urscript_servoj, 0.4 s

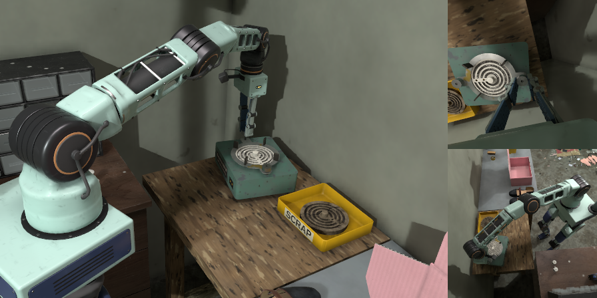R joints -1 75 28 33 -28 76 -141, 720 106 131, -1 0 -100, 39 92 0, 25. Torso joints 428. Base. Camera -310 -622 792, 68 53 -51, 64 -77 5
servoj([-0.0167, 1.3087, 0.4966, 0.5749, -0.4874, 1.3297, -2.4592])
rq_move(208)
set_torso([0.428])
set_base([0.000, 0.000, 0.0000])

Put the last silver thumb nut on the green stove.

servoj([-0.0171, 1.3099, 0.4962, 0.5753, -0.4908, 1.3229, -2.4750])
rq_move(219)
